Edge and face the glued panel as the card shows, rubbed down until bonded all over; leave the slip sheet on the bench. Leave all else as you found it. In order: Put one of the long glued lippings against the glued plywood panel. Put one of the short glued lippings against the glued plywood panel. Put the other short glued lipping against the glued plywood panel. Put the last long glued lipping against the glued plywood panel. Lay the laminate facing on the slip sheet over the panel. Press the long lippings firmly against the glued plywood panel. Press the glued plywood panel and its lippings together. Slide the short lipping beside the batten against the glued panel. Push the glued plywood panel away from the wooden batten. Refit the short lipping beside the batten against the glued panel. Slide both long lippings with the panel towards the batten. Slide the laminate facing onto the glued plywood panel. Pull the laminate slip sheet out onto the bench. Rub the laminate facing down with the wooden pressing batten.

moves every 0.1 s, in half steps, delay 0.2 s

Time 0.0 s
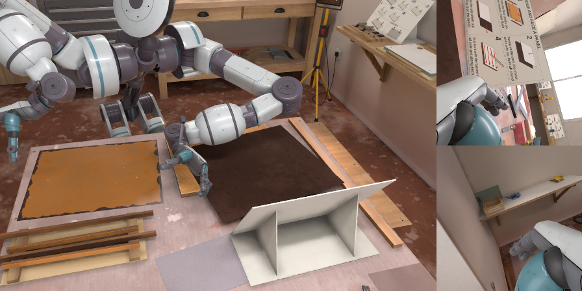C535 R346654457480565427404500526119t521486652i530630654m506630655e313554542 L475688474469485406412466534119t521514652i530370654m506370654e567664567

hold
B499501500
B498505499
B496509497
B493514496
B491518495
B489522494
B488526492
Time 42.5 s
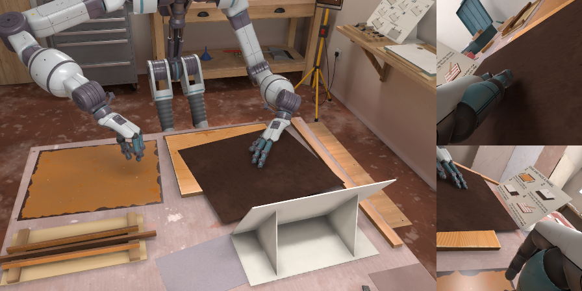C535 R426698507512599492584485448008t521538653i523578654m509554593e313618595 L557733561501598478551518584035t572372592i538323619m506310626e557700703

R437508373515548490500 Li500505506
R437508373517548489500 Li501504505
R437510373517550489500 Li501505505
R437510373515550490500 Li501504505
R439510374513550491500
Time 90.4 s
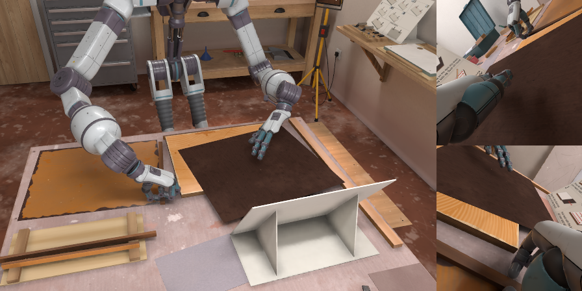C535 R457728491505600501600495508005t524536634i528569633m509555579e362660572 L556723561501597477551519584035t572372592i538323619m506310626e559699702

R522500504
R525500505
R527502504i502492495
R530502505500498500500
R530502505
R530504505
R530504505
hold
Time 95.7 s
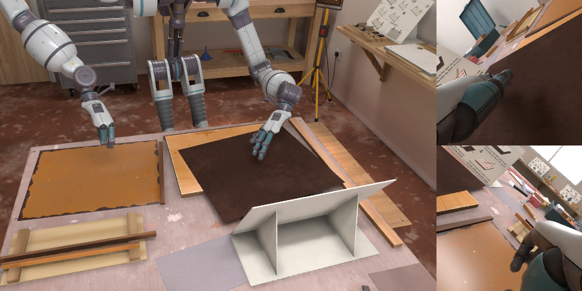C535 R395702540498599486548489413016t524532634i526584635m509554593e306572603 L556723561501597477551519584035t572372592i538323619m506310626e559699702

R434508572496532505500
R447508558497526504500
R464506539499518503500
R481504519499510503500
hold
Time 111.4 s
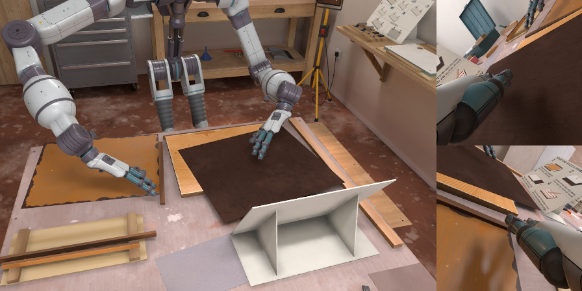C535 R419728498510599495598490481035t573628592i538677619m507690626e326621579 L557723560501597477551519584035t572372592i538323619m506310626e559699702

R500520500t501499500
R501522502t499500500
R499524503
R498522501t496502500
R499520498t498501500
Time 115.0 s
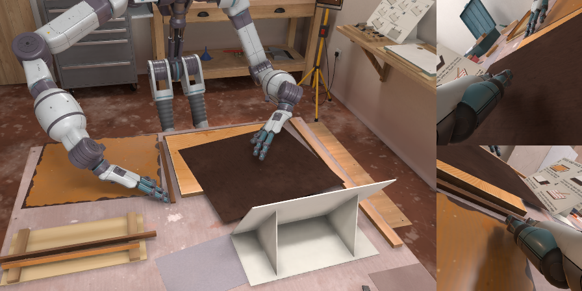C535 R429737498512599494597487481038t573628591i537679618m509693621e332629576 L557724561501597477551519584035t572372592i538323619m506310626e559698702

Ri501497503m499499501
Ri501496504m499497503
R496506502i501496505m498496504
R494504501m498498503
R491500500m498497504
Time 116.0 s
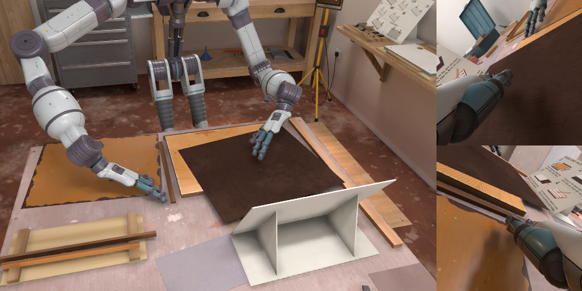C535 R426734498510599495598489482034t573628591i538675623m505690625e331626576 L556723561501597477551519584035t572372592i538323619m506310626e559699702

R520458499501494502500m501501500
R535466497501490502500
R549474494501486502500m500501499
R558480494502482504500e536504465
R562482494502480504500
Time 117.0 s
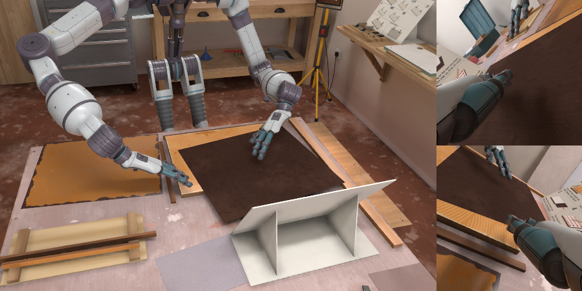C535 R452718497506600500599494510035t573628591i538677620m506690625e345627563 L556723561501597477551519584035t572372592i538323619m506310626e559699702

R562482494502480504500e556500465
R561482495502482504500e557504467
R548486497501486502500e546504476
R532490496501490502500
R515496499
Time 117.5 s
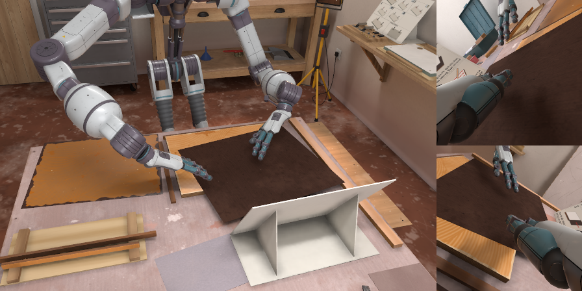C535 R467714495503600501597497525035t573628591i538677620m506690625e359628555 L557723560501597477551519584035t572372592i538323619m506310626e559699702

R507500501500498500500
hold
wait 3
Ri499500500
Rt514489507i496494508m500487512
Rt528458527i491483517m499438530
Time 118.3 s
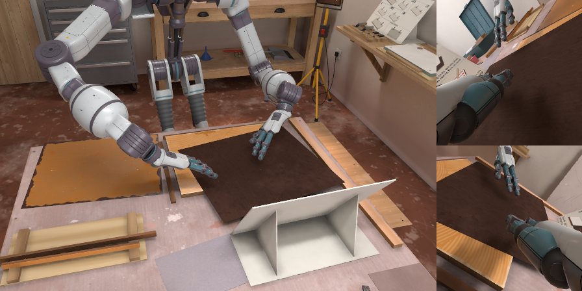C535 R469713495503600502596497527035t573628592i537677620m506690626e362628554 L556723561501597477551519584035t572372592i538323619m506310626e559699702

Rt515422549i487464528m500385508
Rt471395555i489464523m502384458
Rt429402538i492475514m503429443
Rt434433514i497485507
Rt465468499
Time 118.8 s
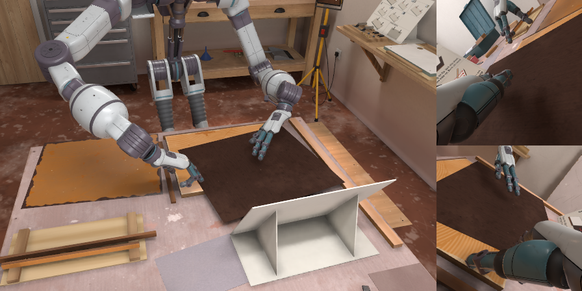C535 R469713495503600502596497527066t549510656i522636650m508555602e362628554 L556723561501597477551519584035t572372592i538323619m506310626e559699702

R500500500t489484496m500500493
Rt493499499i500497501
R500504500t493505500i499496501
R500508500t495511500i499493501
R500512500t499511500i500492500
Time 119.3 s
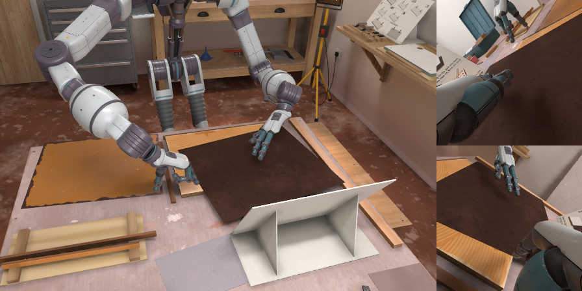C535 R469714495503600502596497527076t522493653i521624655m508555593e362628554 L556723561501597477551519584035t572372592i538323619m506310626e559699702

R500516500t500511500i500492500
R501520502t500511500i500493499
R501520502t500510499i500493499
R503518501t500510495i500492499
R502516499t501511488i500490496
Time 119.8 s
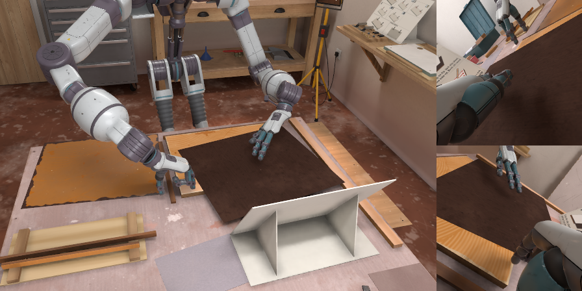C535 R469718496503600502596497527052t522510653i521610655m508555593e363630554 L556723561501597477551519584035t572372592i538323619m506310626e559699702

R500512500t502511482i501490490
R500508500i502490486
Rt501507492i503491485
Rt500507497i502491490
Rt500510499i502491496
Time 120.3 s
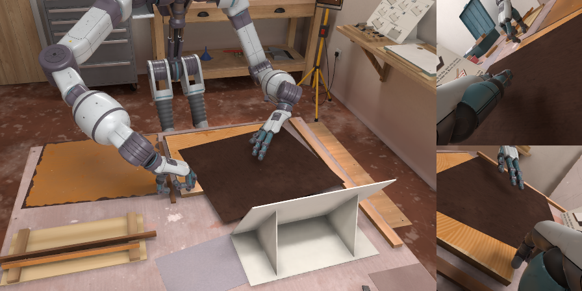C535 R469721495503600502596497527028t524525634i524593638m508555593e364632554 L556723561501597477551519584035t572372592i538323619m506310626e559699702

Rt500506499i501490499
Rt501505500i501495500
Rt500501500i500496500
R498500501
Rt500501500i500499500
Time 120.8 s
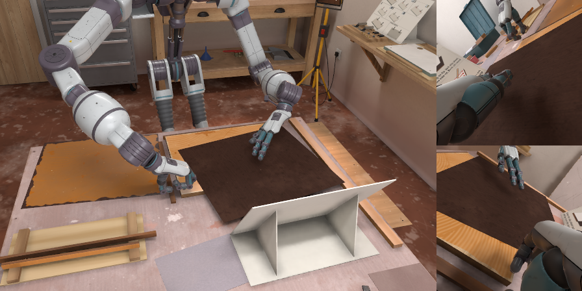C535 R469721495503600502596497527015t524534634i526583636m508555593e364632554 L556723561501597477551519584035t572372592i538323619m506310626e559699702

Rt500499499i500498499
Rt501502498i501495498m500500497
Rt500499500i500499500m501500500
Rt500501501i500501501m500500501
R498502496500502500500
R495502491500506500500
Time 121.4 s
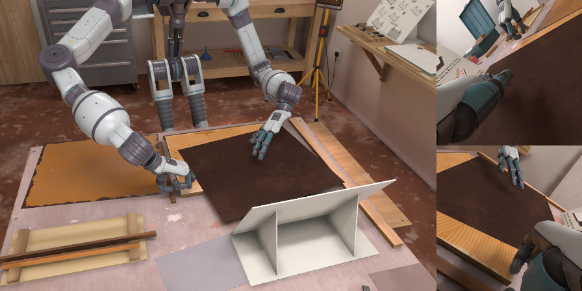C535 R469721496503600502596497527012t524534633i526579635m509555591e364632554 L556723561501597477551519584035t572372592i538323619m506310626e559699702

R492502486500510500500i500501500
R490504481499516498500
R488506477499518498500
R486506478500518500500e492494502
R491508482500514500500e496494500
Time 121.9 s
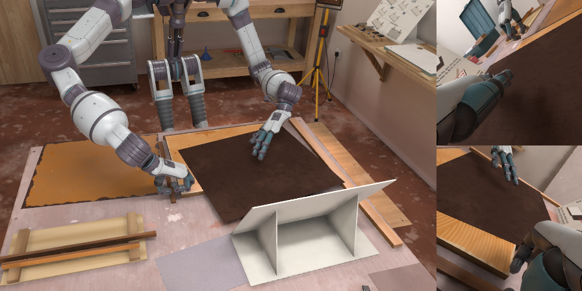C535 R466722491504600501599496516013t524534634i526582636m508555593e362632555 L556723561501597477551519584035t572372592i538323619m506310626e559699702

R495510491
R499514498500502500500
R501512497
R500512500
R500512500
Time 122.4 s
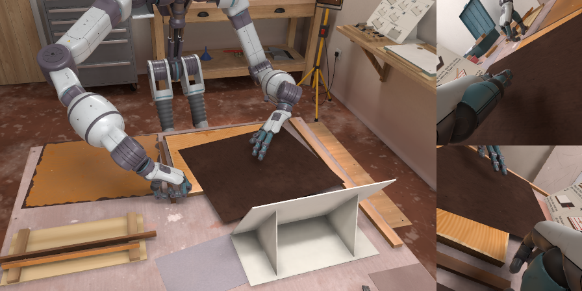C535 R465724489504600501599496509013t524534634i526582636m508555593e362632555 L556723561501597477551519584035t572372592i538323619m506310626e559699702

R500512500
R500512500
R500510500
R500506500
R500504500
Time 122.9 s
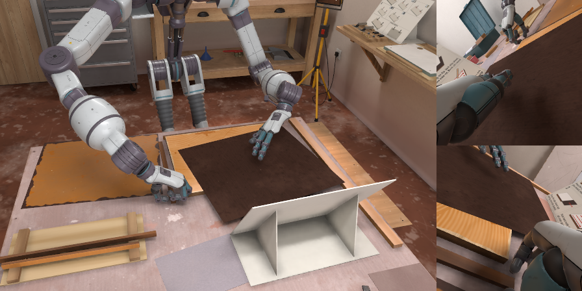C535 R465728489504600501599496509013t524534634i526582636m508555593e363634555 L556723561501597477551519584035t572372592i538323619m506310626e559699702

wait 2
Ri500499500
Rt500504500i500496500
Rt500505500i500495500
Ri501494500
Ri501494500
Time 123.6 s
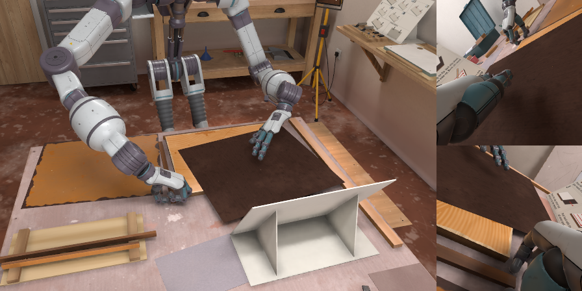C535 R465728489504600501599496509010t524536634i526580636m508555593e363634555 L556723561501597477551519584035t572372592i538323619m506310626e559699702

Ri501494500
Rt500502500i501494500
Rt500499499i500499499
Rt500502498i500498498m500500498
Rt500504497i500496497m500499496
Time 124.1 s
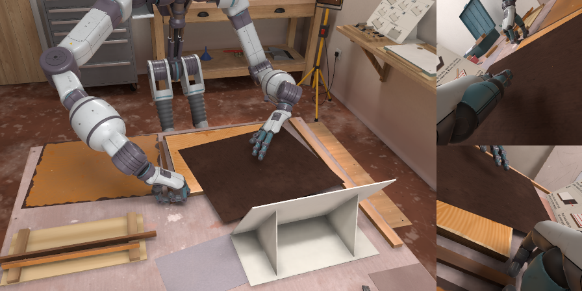C535 R465728489504600501599496509004t524539634i527572636m508555593e363634555 L556723561501597477551519584035t572372592i538323619m506310626e559699702

hold
Rt501506498i501494498m500500496
Rm500500496
Rm501500496
R500500500m501500496
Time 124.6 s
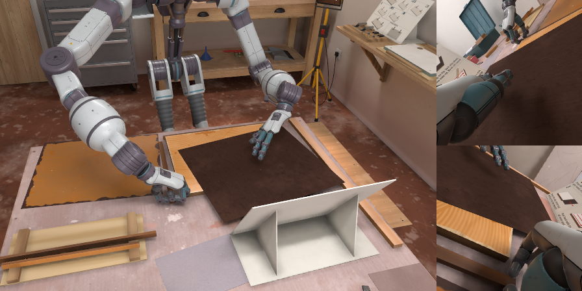C535 R465728489504600501599496509003t524540633i527572636m508554588e363634555 L556723561501597477551519584035t572372592i538323619m506310626e559699702

Rm500500496
hold
Rm500500496
hold
hold
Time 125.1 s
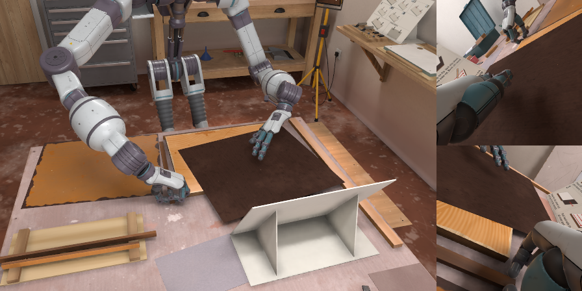C535 R465728489504600501599496509003t524539633i527572636m509554582e363634555 L556723561501597477551519584035t572372592i538323619m506310626e559699702

R500498500i501494497m500502498
R500494500
R500492500
R500490500
R500490500
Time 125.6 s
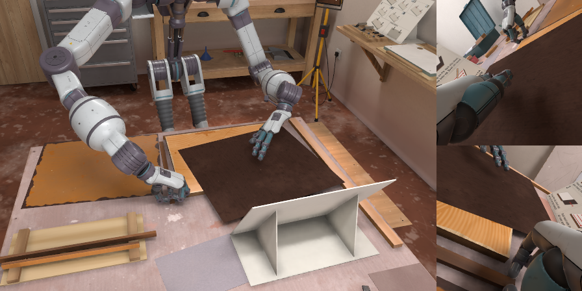C535 R465727489504600501599496510004t524540633i527572636m509556578e363634555 L556724560501597477551519584035t572372592i538323619m506310626e559699702

R500490500
R500492500
R500496500t500504499i500496499
Rt500503500i500498500
Rt499500502i500500502m500498515
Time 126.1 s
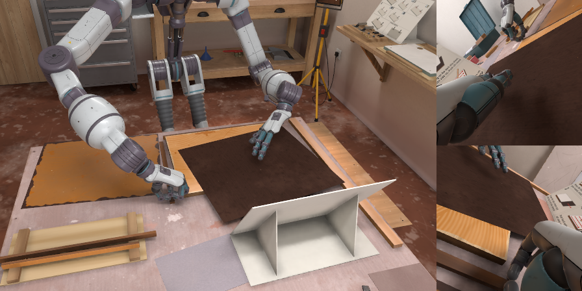C535 R465726489504600501599496509000t525545631i528566633m509556578e363633555 L556723561501597477551519584035t572372592i538323619m506310626e559699702

Rt500502502i500500502
Rt500503502
Rt500498501i499507501
Rt499494500i498510500
Rt499490500i498513500
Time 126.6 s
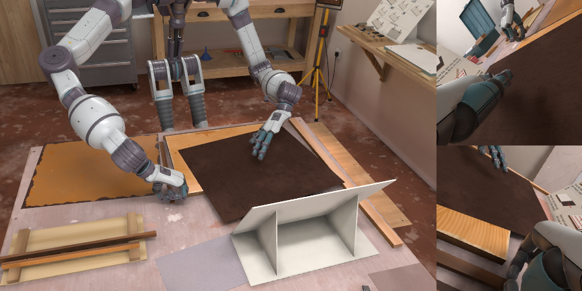C535 R465726489504600501599496509000t525546634i528569635m509554593e363633555 L556723561501597477551519584035t572372592i538323619m506310626e559699702

Rt500490500i499510500
Rt500494500
hold
Rt500499500
hold
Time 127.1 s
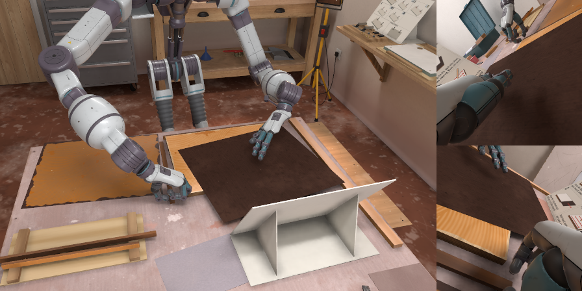C535 R465726489504600501599496509012t524535633i526581635m509554593e363633555 L556723561501597477551519584035t572372592i538323619m506310626e559699702

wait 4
R500500500500498500500
R500500500500492500500
R500502500499488498500
R500504500499488498500
R500508500500488500500
R500510500
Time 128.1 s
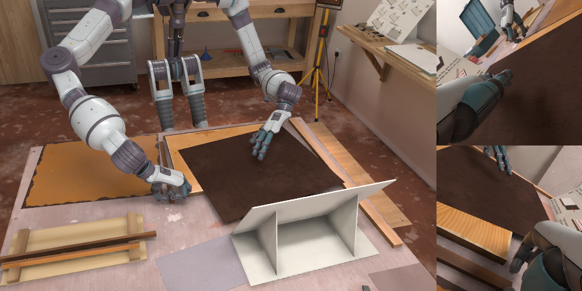C535 R465726489505600501599495517012t524535633i526581635m509554593e364634555 L556724561501597477551519584035t572372592i538323619m506310626e559699702

R500510500
R500506500
R500504500
R500502500
hold
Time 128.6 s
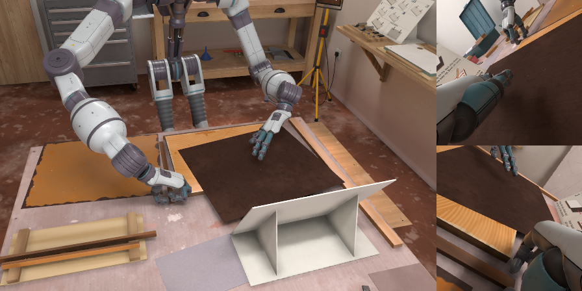C535 R465728489504600501598495520012t524535633i526581635m509554593e366636555 L556723561501597477551519584035t572372592i538323619m506310626e559699702

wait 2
Rt500501500i500499500
Rt500505500i500495500
hold
Ri500495500
Rt500497500i501495500
Ri501495500
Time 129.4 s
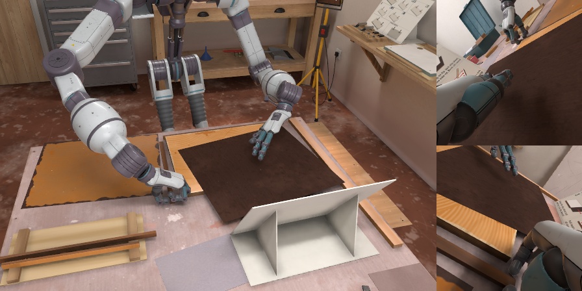C535 R465728489504600501598496520006t524539634i526576636m509554593e366636555 L556723561501597477551519584035t572372592i538323619m506310626e559699702

Ri501495500
Rt500501499i500499499
Rt501509497i501493496m500500497
Rt502515494i502488493m500499496
Rt502516493i503485492
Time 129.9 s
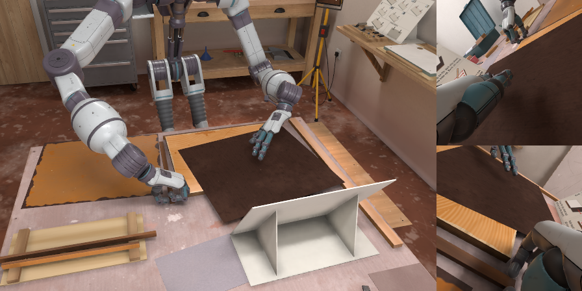C535 R465728489504600501598496520004t524539632i527572635m509554592e366636555 L557723561501597477551519584035t572372592i538323619m506310626e559699702

Rm500500496
Rt502517493i503483491m500500496
Rm500500496
R499500503t501517492m500500496
Rm500500496
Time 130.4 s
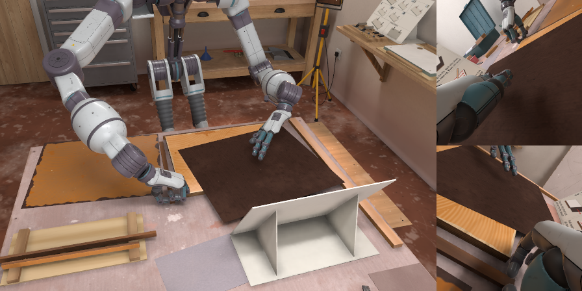C535 R466728488504600501598495519002t526540633i531571636m509554585e366636555 L557724561501597477551519584035t572372592i538323619m506310626e559699702

hold
Rm500500496
hold
hold
R497500504m500502499
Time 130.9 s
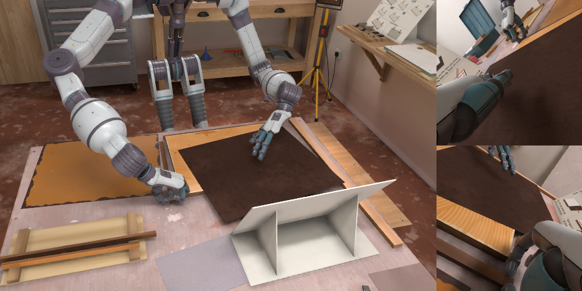C535 R466728488504600501598496518002t526540633i532571636m509554580e366636555 L557724561501597477551519584035t572372592i538323619m506310626e559699702

R498498505
R498496505
R498494505
hold
R500494504
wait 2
R497494504500498500500
R496494505500502500500
R495494503499502498500t502517492i499483489
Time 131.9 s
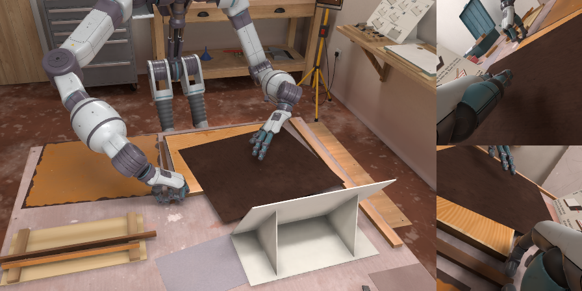C535 R465728488504600501598496518003t526540634i532571636m509556579e366635555 L557724560501597477551519584035t572372592i538323619m506310626e559699702

R495494503499502498500
R494494501498504501500
R494494497498504501500
hold
hold
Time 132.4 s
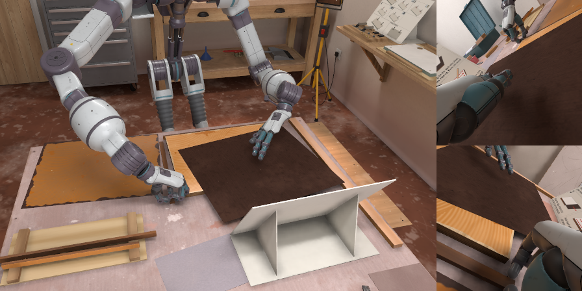C535 R465727489504600501599496514003t523541634i527572637m509556579e364635556 L557723561501597477551519584035t572372592i538323619m506310626e559699702

hold
R493494495
R490494494500502500500
R487492493
R487492493
R486492491
R485492492
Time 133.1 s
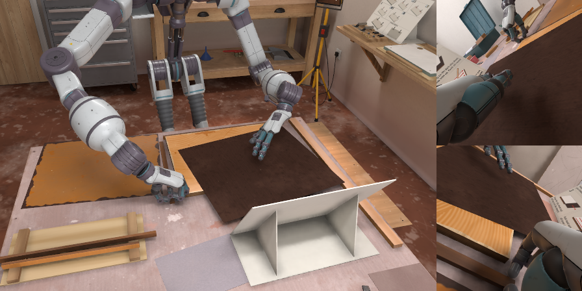C535 R465727489504600501599496513002t523542634i526573638m509556579e363635556 L557724561501597477551519584035t572372592i538323619m506310626e559699702

hold
hold
Rt504513492
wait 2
R486492491
R484492491
Rt502513492
R481492490
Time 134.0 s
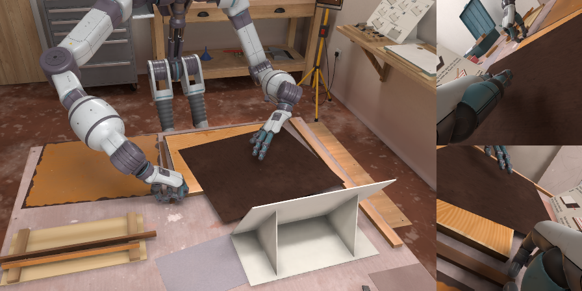C535 R464727489504600501599496514001t525544633i526575639m509556579e363635556 L557724561501597477551519584035t572372592i538323619m506310626e559699702

R478494489t499503499
R476492490
Rt500499501
hold
R497500499500500500500
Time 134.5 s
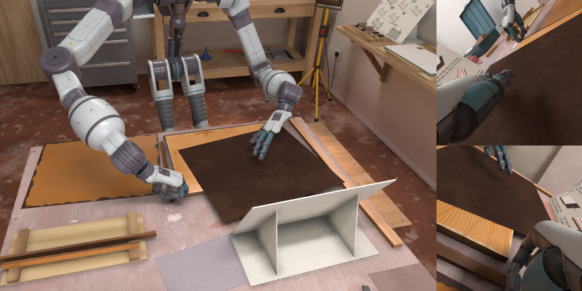C535 R464726489504600501599496514000t526556627i526575639m509556579e363635556 L557724561501597477551519584035t572372592i538323619m506310626e559699702

hold
Rt500505499i505477487
Ri504479488
hold
R498500501t501506498i505479487m500500499
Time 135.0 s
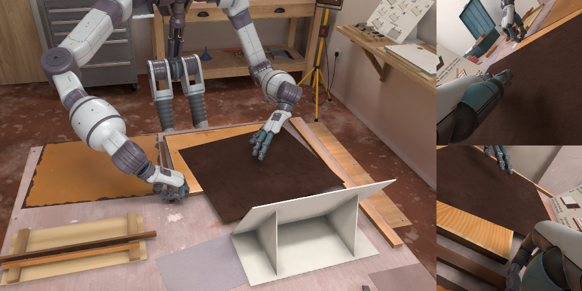C535 R465727489504600501599496514000t526554628i527570637m509556579e363635556 L557724560501597477551519584035t572372592i538323619m506310626e559699702

Rt500503500i503482490m500501497
Rt499500501i502487493
Rt499497502i502492495m500501497
Rt499495503i501494496m500499500
R500500500m500499504
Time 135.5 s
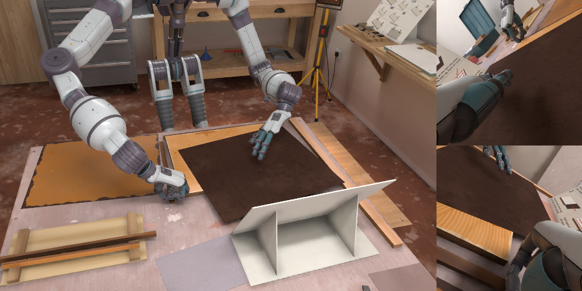C535 R466726489504600501599496513000t525553630i527568638m509557576e364635556 L556724561501597477551519584035t572372592i538323619m506310626e559699702

Rm500498506
Rm500499506
Ri501495497m500499505
R500500500
Rm500500502
